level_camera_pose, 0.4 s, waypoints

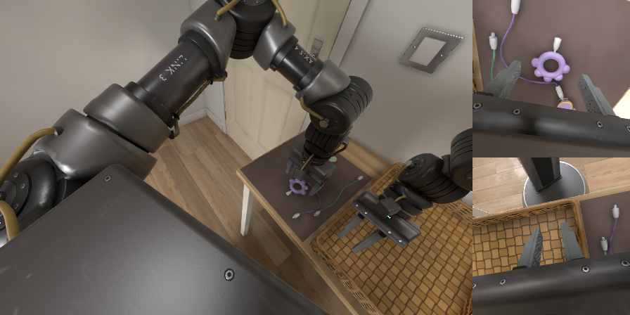R 274 458 103, -46 82 -34, -60 0 80, 29. L 202 481 283, 1 100 0, -58 1 82, 87. Base. Camera 534, 0 79 61, 100 0 0
R569615276454582466440500580029 L551620321501600500442501582087 B500500500

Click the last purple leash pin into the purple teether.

L550630321500600501442499582087
